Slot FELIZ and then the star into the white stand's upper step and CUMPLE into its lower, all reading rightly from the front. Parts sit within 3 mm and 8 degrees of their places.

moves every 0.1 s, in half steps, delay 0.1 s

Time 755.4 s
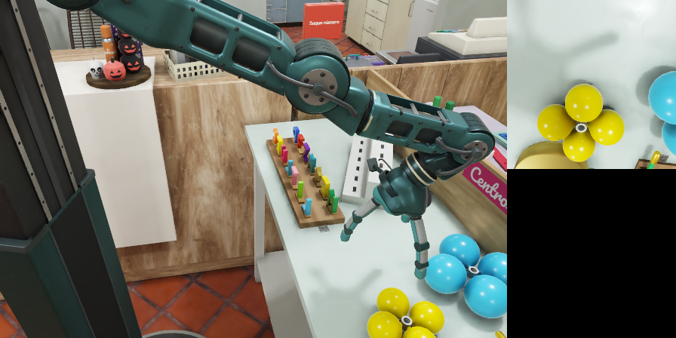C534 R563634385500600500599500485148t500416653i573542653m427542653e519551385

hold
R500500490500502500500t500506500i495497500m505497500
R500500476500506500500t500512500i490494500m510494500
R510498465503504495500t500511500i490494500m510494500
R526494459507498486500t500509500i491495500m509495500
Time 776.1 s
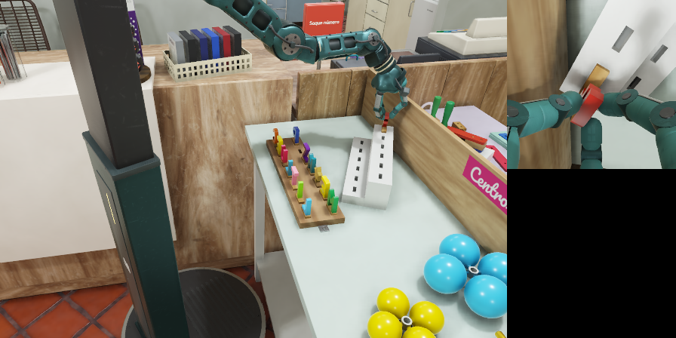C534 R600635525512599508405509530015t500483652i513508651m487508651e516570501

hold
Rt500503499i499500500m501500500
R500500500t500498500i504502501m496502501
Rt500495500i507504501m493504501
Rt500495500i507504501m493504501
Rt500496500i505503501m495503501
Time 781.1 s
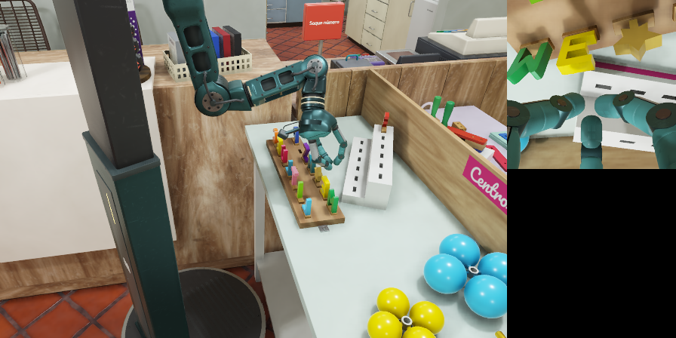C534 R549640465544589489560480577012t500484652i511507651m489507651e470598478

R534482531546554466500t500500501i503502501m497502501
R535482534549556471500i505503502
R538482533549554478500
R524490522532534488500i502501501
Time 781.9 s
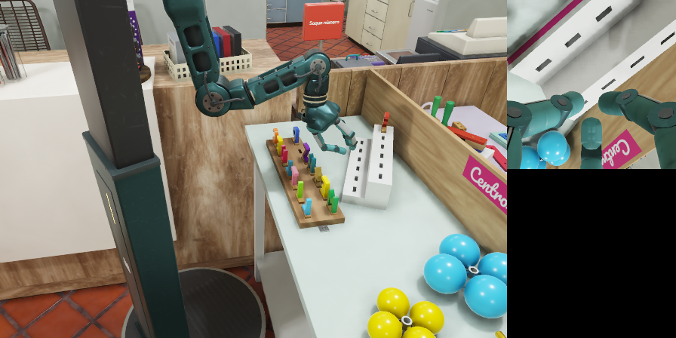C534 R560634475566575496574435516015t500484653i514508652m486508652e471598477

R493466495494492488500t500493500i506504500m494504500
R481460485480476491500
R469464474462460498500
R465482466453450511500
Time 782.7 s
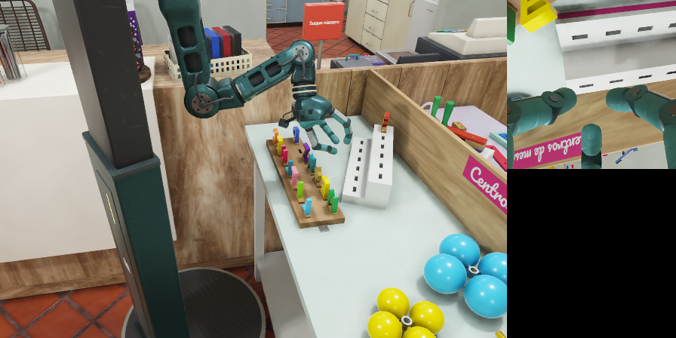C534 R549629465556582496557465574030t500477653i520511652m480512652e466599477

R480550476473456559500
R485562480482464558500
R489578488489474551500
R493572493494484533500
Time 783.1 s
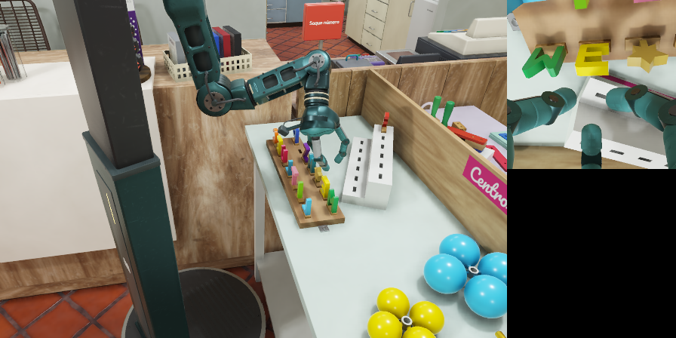C534 R544641460520598492539499592030t500477653i520511652m480512652e476597477

R497552498498494513500
R497528501
hold
hold
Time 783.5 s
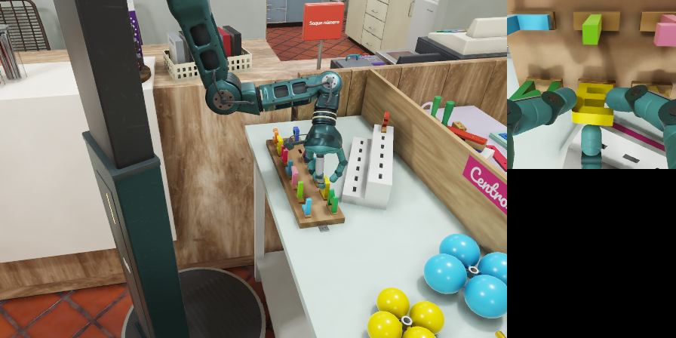C534 R543651459510599491534505594030t500477653i520511652m480512652e477597477

hold
Rt500502500i499500500m501500500
Rt500506500i496498500m504498500
hold
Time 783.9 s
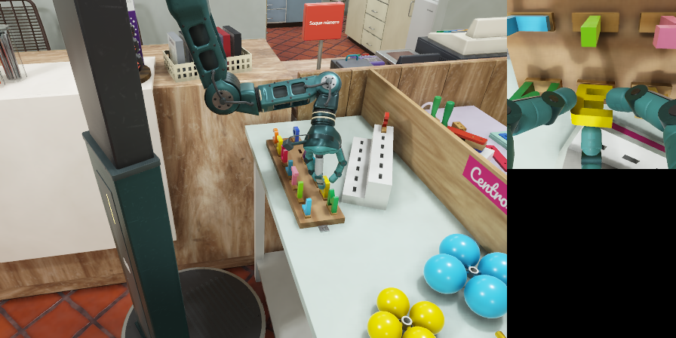C534 R543651459511599491534505594029t500477653i520511652m480511652e477597477

R500500500t500505500i496498500m504498500
Rt500501500i499500500m501500500
Rt500505498i495497498m505497498
Rt500506497i494496497m507496497
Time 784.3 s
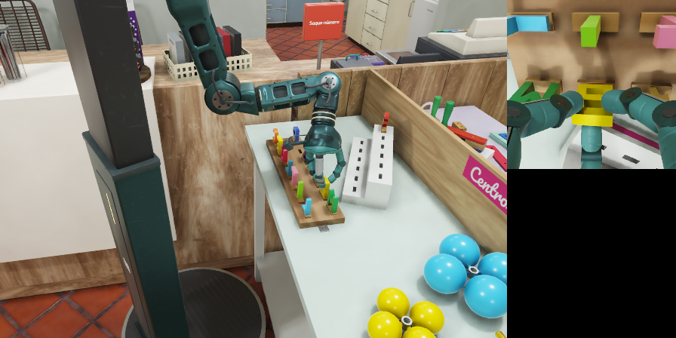C534 R543651459511599491534504594020t500483653i516509652m484510652e477597477

R500496500
R500492500t500503499
R500482500m507496497
R500468500499500497500
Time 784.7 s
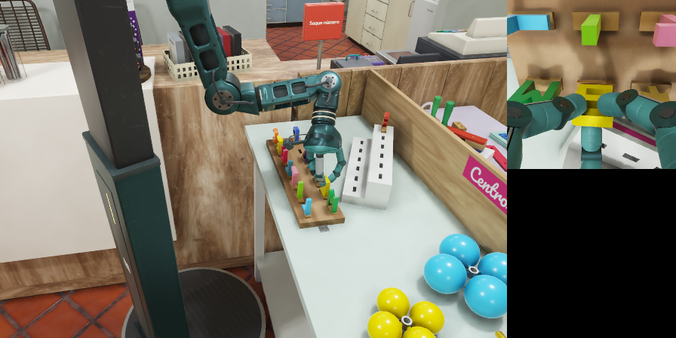C534 R543650459511599491534504594014t500486651i513507651m484509652e477597477

R505462506505512482500i498499499
R513464516512530462500m506496497
R521468522517544451500
R525474527524552451500
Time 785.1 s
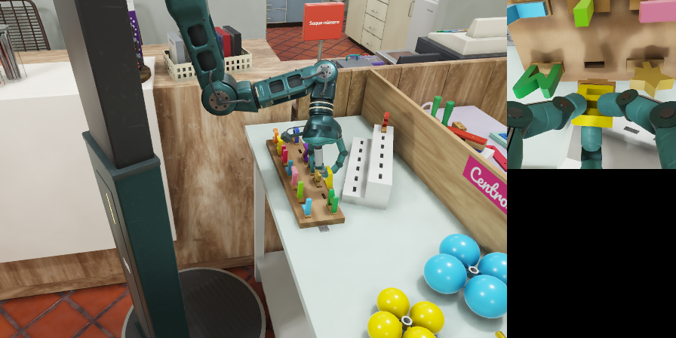C534 R545643461524597494544495590014t500486652i513507651m485509652e474597477

R528478529531554456500
R532480532535554461500
R533482533540556467500
R536484532545556470500
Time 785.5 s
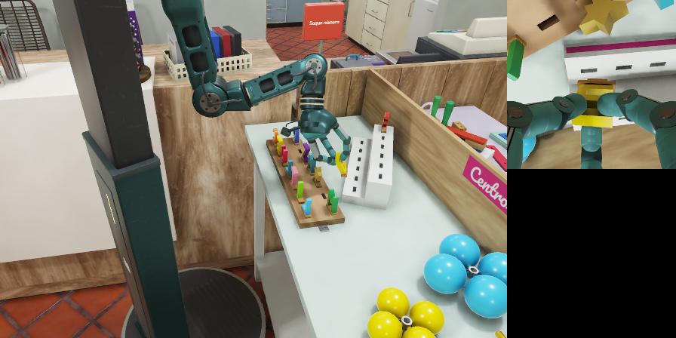C534 R552638468553585497567460562014t500486652i513507651m485509652e469598477

R539482535548556477500
R539482535549556485500i497500500m506496497
R539484535551556494500i497500500m506496497
R541486536552556499500i497500499m507496497
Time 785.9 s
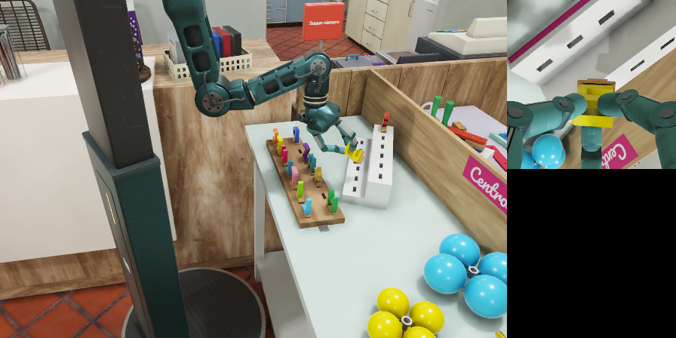C534 R561633476566575499575434506015t500486652i513508651m485509652e474597477

R541486536551556507500i497500499
R539486535550556513500i497500499
R539486535546556522500i497500499
R538486533542554531500i497500499
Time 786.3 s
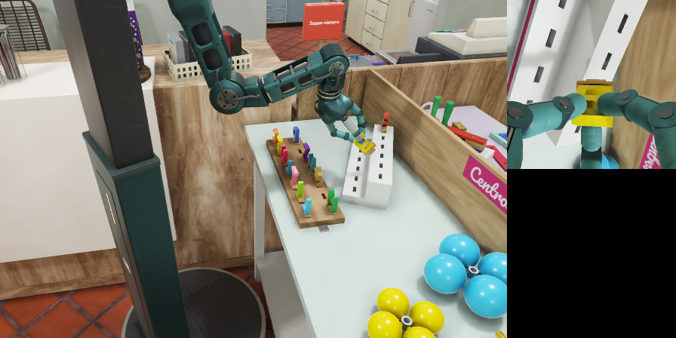C534 R570631484561579500570447452014t500486652i513507652m485509652e486594476

R539486532539554539500i497500499
R537488531534554543500i497501499
R535490530529556542500i497501499
R535490530525558542500i497501499
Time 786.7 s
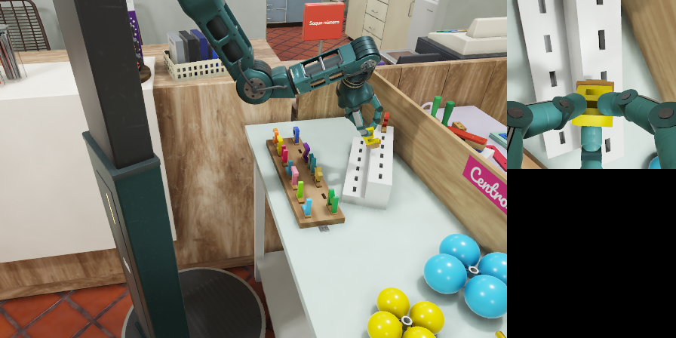C534 R576628490539592502556478420014t500486652i513507652m485509652e500588476

R537490531520562541500i497501499
R539492532517564539500i497501499
R539494535514568532500i497501499m507495496
R539494535511570527500i497501499m507495496
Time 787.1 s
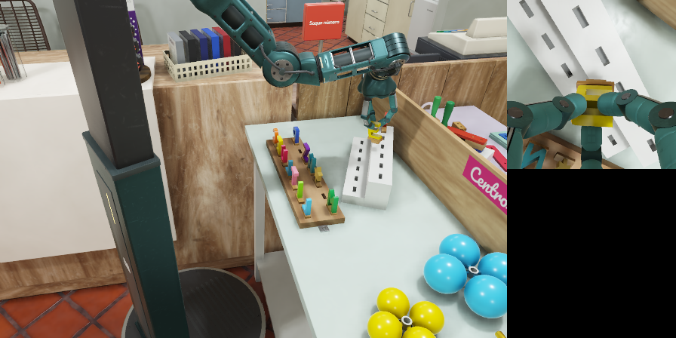C534 R585627498508599506510505401014t500486652i513507651m485509652e517574477

R539496535507572522500i497501499m506495496
R538498536504574515500i497501499m506495497
R538502536504572512500i497501499m506495497
R537506535502570511500i497501499m506495497
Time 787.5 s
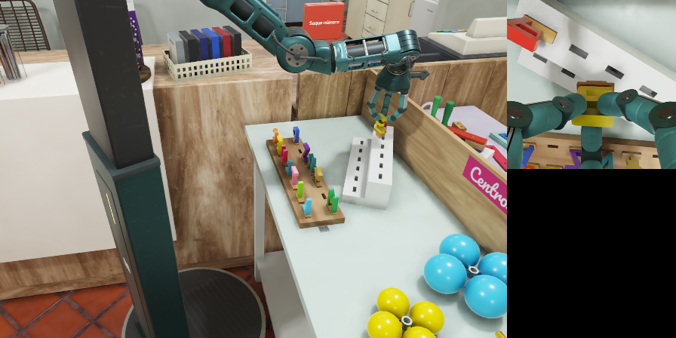C534 R592626505498600509463508408014t500486652i513508651m485509652e521570480

R529514528500554507500i497501499m506495497
R517522517501534503500i497501499m506495497
R508520506500516500500i497501499m506495497
Ri497502499m506495496
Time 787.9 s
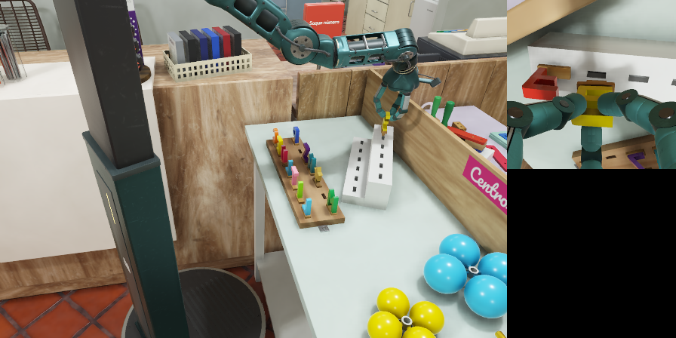C534 R598629511495599512429505430014t500486652i513507651m485509652e523567484

Ri497502499m506495496
R498500499500500500500i497502499m506495497
Ri497502499m506495497
Ri497502499m506495497
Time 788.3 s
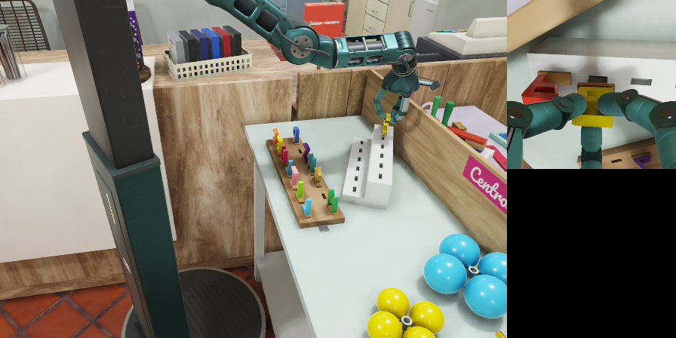C534 R599630511496599512428505431015t500486652i513508651m485509651e523567484

R499502502499504494500i497502500m507495497
R496504502498508489500i497502500m507495497
R494506501498506492500i497502500m506495497
R497504501i497501499m506495497
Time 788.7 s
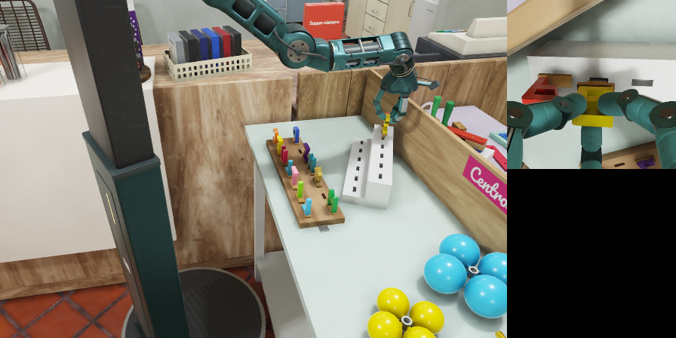C534 R598631511501599511425508434015t500486652i513508652m485509652e519572485

R500506500i497501499m506495497
R500510500i497501499m506495497
R500510500i497502499m506495497
R500512500i497502499m506495497
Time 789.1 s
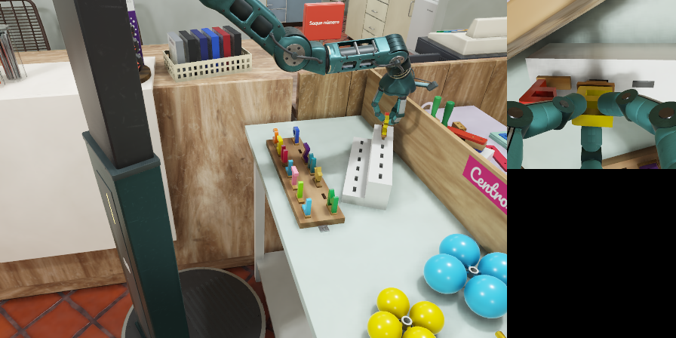C534 R598632511501599511425508434015t500486652i513508651m485509652e519572485

R500514500i497502499m506495497
R500512500i497502499m506495497
R500508500i497502499m506495496
Ri497502500m506495497
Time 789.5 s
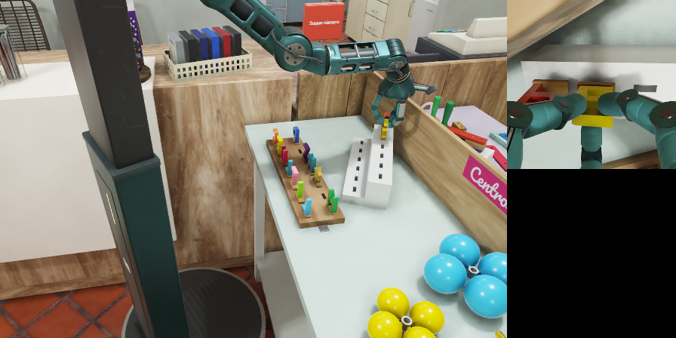C534 R598635511501599511425508434015t500486652i513508651m485509652e519571485

Ri497502500m506495497
Ri497502500m506495497
Rt500502499i497501499m506495497
Rt500501500i499501500m503498499
Rt500499500m499500500
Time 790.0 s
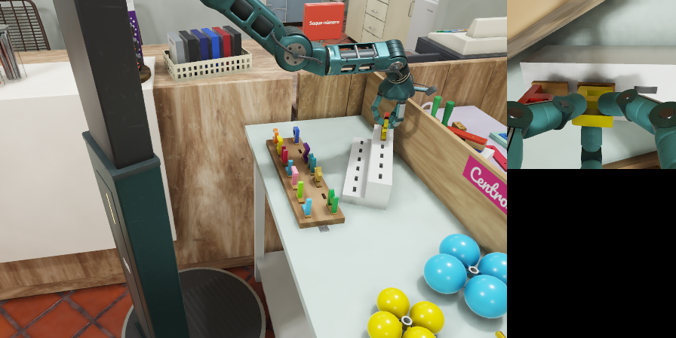C534 R598635511501599511425508434015t500486652i513508651m485509652e519571485

Ri501501500
Rt500498500i502501500m499501500
Rt500497500i503502500m498501500
Rt500495500i504503500m497502500
